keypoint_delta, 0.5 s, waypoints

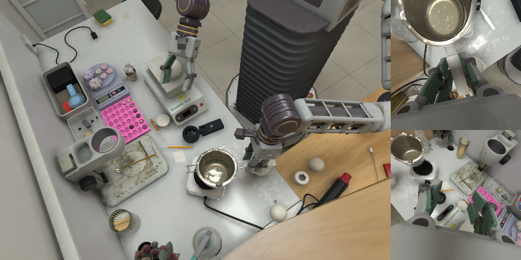R -119 648 484, -30 70 -65, -91 0 42, 67. L 112 738 235, -18 97 -18, -8 17 98, 26. Camera 1659, -8 90 43, 100 9 0

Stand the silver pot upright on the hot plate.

R500500500500500501500500501 L451508519507498502512513554
